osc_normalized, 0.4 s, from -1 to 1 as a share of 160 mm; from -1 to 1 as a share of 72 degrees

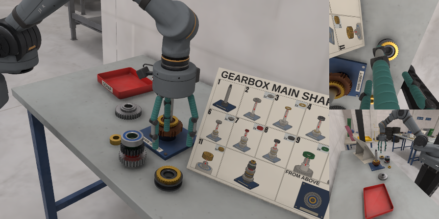R 406 -460 132, 1 -1 -100, -53 -85 0, 84. Camera -102 -951 614, 61 62 -49, 73 -68 5

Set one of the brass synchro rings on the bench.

[0.257, 0.290, 0.410, 0.000, 0.000, 0.000, -0.32]
